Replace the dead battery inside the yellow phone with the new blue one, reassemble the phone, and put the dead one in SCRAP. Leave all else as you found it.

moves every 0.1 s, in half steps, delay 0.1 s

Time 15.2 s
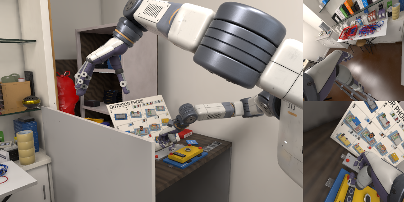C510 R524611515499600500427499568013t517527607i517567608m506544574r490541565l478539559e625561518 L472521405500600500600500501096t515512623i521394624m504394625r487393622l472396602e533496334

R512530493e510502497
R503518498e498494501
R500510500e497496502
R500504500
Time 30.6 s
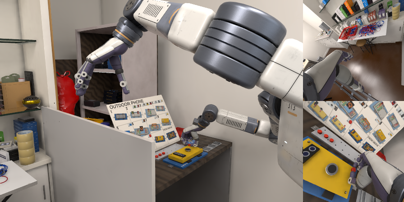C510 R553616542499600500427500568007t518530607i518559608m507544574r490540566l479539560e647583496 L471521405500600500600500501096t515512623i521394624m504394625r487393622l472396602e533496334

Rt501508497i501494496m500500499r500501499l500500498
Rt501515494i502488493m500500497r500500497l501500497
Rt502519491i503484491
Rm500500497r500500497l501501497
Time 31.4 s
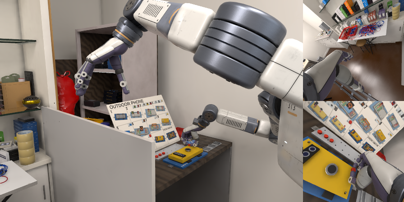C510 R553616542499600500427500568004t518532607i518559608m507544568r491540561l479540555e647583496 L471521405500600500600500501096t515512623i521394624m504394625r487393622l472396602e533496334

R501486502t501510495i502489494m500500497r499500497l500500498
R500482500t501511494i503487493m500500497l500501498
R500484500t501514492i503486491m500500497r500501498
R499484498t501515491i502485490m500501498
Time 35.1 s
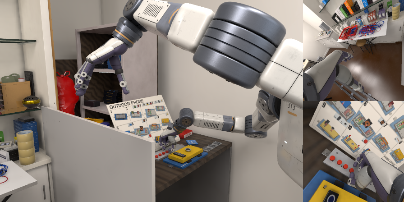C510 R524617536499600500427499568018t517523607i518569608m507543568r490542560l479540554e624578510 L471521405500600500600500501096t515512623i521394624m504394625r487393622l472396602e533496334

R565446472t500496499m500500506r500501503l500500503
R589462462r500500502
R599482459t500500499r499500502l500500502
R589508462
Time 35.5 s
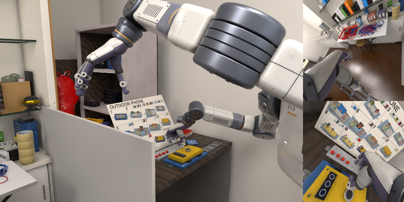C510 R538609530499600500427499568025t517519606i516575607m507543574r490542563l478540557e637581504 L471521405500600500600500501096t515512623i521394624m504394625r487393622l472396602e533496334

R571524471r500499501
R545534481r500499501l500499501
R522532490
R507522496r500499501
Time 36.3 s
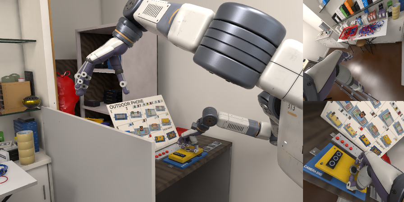C510 R548616525499600500427500568025t517520606i516575607m507543574r490540565l479539560e647584495 L471521405500600500600500501096t515512623i521394624m504394625r487393622l472396602e533496334

hold
hold
hold
Rt500504500i500495500
hold
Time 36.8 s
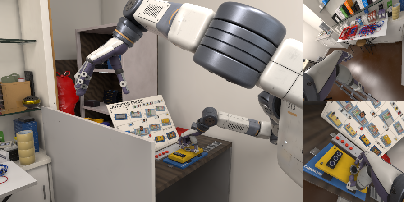C510 R548616525500600500427500568025t517520606i516575607m507543574r490540566l479539560e647583496 L471521405500600500600500501096t515512623i521394624m504394625r487393622l472396602e533496334

hold
Ri500496500
Ri500496500
Rt500502500i500496500
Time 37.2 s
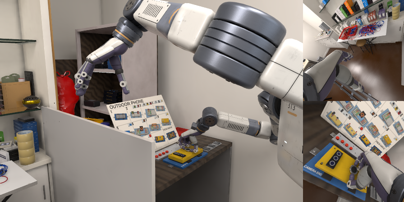C510 R548616525500600500427500568018t517523606i517569607m507543574r490540566l479539560e647583496 L471521405500600500600500501096t515512623i521394624m504394625r487393622l472396602e533496334

Rt500503500
Rt500501500
Rt501505498i501495498m500500498r500501498l500500498
Rt501509497i502491496m500500497r500500497
Rt501510497i502490496l501500497
R500496500t501511497i502489496m500500497r500500497
R500490500m500500497r500500497l501501498
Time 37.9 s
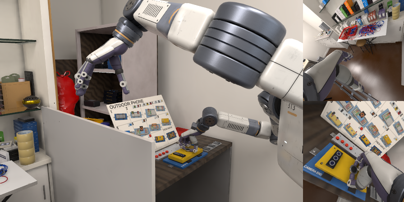C510 R548616525500600500427500568014t517525606i518566607m507543571r490540563l479539557e647583496 L471521405500600500600500501096t515512623i521394624m504394625r487393622l472396602e533496334

R500480500m500500497l500500498
R500474500t501511496m500500497r500500497l500500498
R500466500
R497460499500498500500m500500497r500501497l500501498
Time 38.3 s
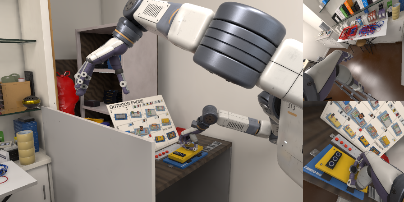C510 R548612525500600500427500568014t517526607i518566608m507543567r490540560l479540555e647583497 L471521405500600500600500501096t515512623i521394624m504394625r487393622l472396602e533496334

R488458491500488500500
R474462483500476500500
R464472474500466500500m500501498r500501498l500501498
R459480473500462500500
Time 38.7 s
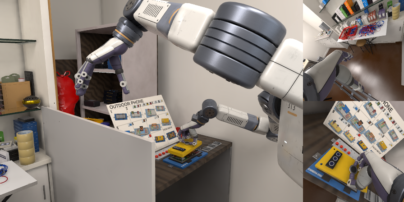C510 R545605523500600500421500561014t517526607i518566608m507543565r490541558l478541553e644580501 L471521405500600500600500501096t515512623i521394624m504394625r487393622l472396602e533496334

R458488471500460500500
R458492471500460500500m500501499r500501499
R460494470500460500500
R460496470500460500500
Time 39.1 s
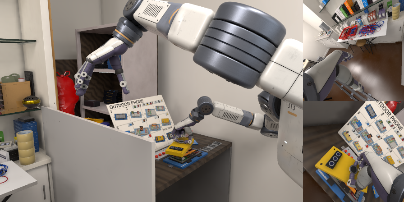C510 R538603518500600500408500538015t517526607i518566608m507545563r490542556l478542551e639576506 L471521405500600500600500501096t515512623i521394624m504394625r487393622l472396602e533496334

R458498471500460500500e472474528
R458500471500458500500e468472528
R458502471500458500500e465472527
R458502471498460501500e464474526
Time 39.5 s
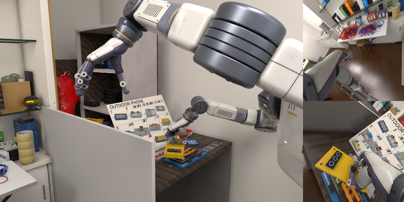C510 R530602512500600501401500512015t517526607i518566608m507545563r490542556l478542551e633571511 L471521405500600500600500501096t515512623i521394624m504394625r487393622l472396602e533496334

R458504471498460501500
R458506471498460501500
R457508470500458500500
R457510470500458500500
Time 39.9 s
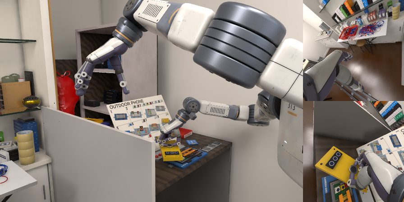C510 R522604507500600500401500485015t517526607i518566608m507545563r490542556l478542551e625565516 L471521405500600500600500501096t515512623i521394624m504394625r487393622l472396602e533496334

R458510471500460500500
R460514470498460501500
R457516470498460501500
R460520470498460501500
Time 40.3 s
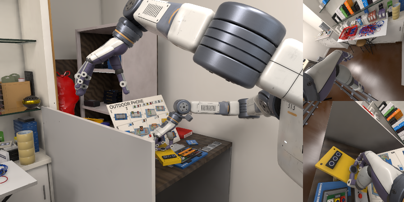C510 R514606501500600500409500459015t517526607i518566608m507545563r490542556l478542551e614557521 L471521405500600500600500501096t515512623i521394624m504394625r487393622l472396602e533496334

R463522475501462502500
R466526481501466502500e443494501
R467532480500468500500
R468542477498470501500
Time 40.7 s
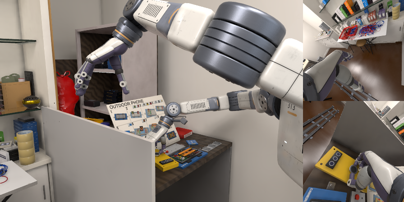C510 R507610496500600501421500439015t517526607i518566608m507545563r490542556l478542551e603555521 L471521405500600500600500501096t515512623i521394624m504394625r487393622l472396602e533496334

R474544478500474500500
R482538485500484500500
R491528492500492500500
R496518498
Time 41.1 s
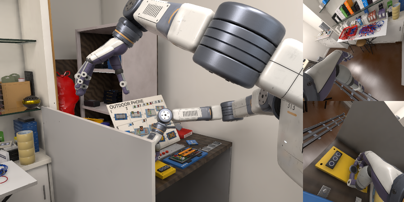C510 R502618493500600500431500428015t517526607i518566608m507545563r490542556l478542551e597565517 L471521405500600500600500501096t515512623i521394624m504394625r487393622l472396602e533496334

R500512500
hold
hold
hold
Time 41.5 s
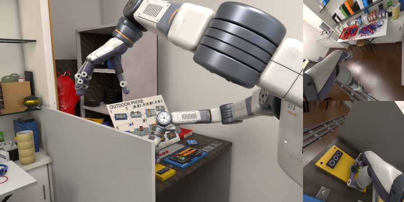C510 R502620493500600500431500427015t517526607i518566608m507545563r490542556l478542551e597566517 L471521405500600500600500501096t515512623i521394624m504394625r487393622l472396602e533496334

Rt500505498i501494498
Rt501500500i500499500
Rt500498500i500502500
Rt499495500i499504500
Rt499493500i499507499m500499503r500499502l500499501
Rm500499506r500497503l500499504
Rt500499500r500499506l500499503
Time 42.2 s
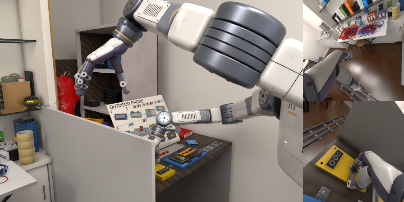C510 R502620493500600500431500427023t517520607i517572608m507545564r490542557l478541552e597566517 L471521405500600500600500501096t515512623i521394624m504394625r487393622l472396602e533496334

Ri500501500m500500506r500499504l501499505
Ri500499500m499500506r500500503l501499504
R500498500r500500502l501499504
R500494500r500500502
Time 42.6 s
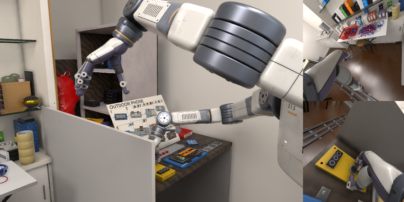C510 R502620493500600500431500427024t517520607i517574607m506544572r490540562l479540557e597566517 L471521405500600500600500501096t515512623i521394624m504394625r487393622l472396602e533496334

R500488500m500500501r500500502
R500480500r500500502l500500501
R500474500r500500502
R500476500
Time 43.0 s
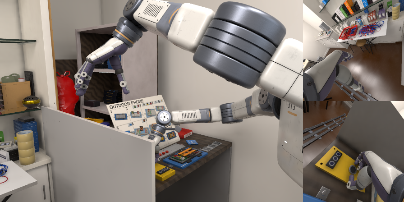C510 R502618493500600500431500427023t517520607i517573607m506544574r490540564l479539559e597564518 L471521405500600500600500501096t515512623i521394624m504394625r487393622l472396602e533496334

R500486500
hold
hold
hold
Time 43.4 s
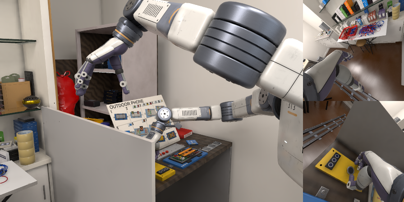C510 R502615493500600500431500427023t517520607i517573607m506544574r490540565l479539560e597564518 L471521405500600500600500501096t515512623i521394624m504394625r487393622l472396602e533496334

R511490512500512500500t501511499i501489500
R525480523500522500500t500503499i500498500
R532480528500528500500t500504499i500497500e545412529
R532488523500526500500i501495500e535412524
R527492519500524500500t500501500i500495500e532432516
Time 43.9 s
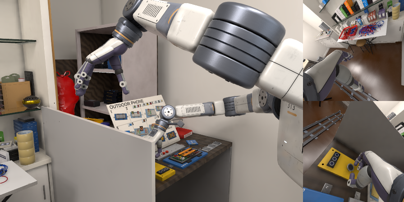C510 R506612497500600500422500437016t517526606i517569608m506544574r490540565l479539560e604551522 L471521405500600500600500501096t515512623i521394624m504394625r487393622l472396602e533496334

R523494516500522500500t500502500i500495500e535478505
R525496520500524500500t500503500i500498500e544524496
R539496531500534500500t500504500e567562484
R557494546500550500500m500500501
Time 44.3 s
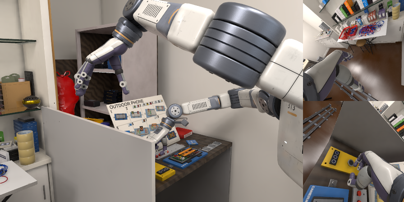C510 R511611500500600500413500450011t517528606i518564608m506544574r490540565l479539560e613552522 L471521405500600500600500501096t515512623i521394624m504394625r487393622l472396602e533496334

R568494558500560500500t501502499i501496498m500499500
R573496562500564500500t500499500i500499500m500500501
R572498560502566499500t500501500i500497499m500500499
R571502558502566499500t500500501i499501501m500500501
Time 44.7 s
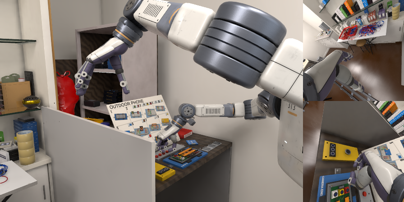C510 R524610511499600500401499486007t517530606i518562607m506543574r490540565l479539560e631565515 L471521405500600500600500501096t515512623i521394624m504394625r487393622l472396602e533496334

R569504559500566500500t500501500
R569508559500564500500m500500501
R571510558499564498500i500501500
R570514557499564498500
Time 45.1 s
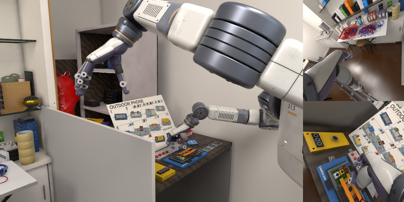C510 R537611522499600500404499529007t517531606i518562608m506543575r490540565l479539560e643573506 L471521405500600500600500501096t515512623i521394624m504394625r487393622l472396602e533496334

R565518552500560500500
R559524549502554499500e530524464
R544526537502540499500e520518475
R527528523502526499500
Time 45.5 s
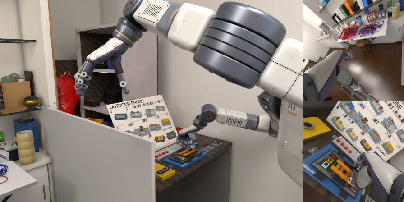C510 R549614532499600500422499562007t517531606i518563608m506543575r490540565l479539560e649578499 L471521405500600500600500501096t515512623i521394624m504394625r487393622l472396602e533496334

R513522511
R505514504500504500500
Rt500500501
hold
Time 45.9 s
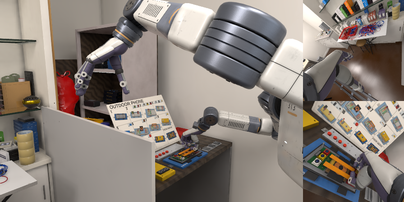C510 R552617534499600500427499569007t518532605i518563608m506543575r490540565l479539560e650579497 L471521405500600500600500501096t515512623i521394624m504394625r487393622l472396602e533496334

hold
Rt500499502
hold
Rt499499502
Rt499499502
hold
Rt499499502
Rt499504501i500495500
Rt500504501
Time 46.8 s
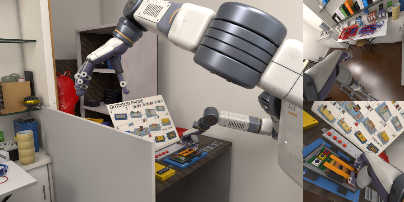C510 R552617534499600500427499569006t518532606i518562608m506543575r490540565l479539560e650579498 L471521405500600500600500501096t515512623i521394624m504394625r487393622l472396602e533496334

R499508503t500504500i501495500
R499508503i501495500
Rt500497500i501495500
Rt500499500i500498499
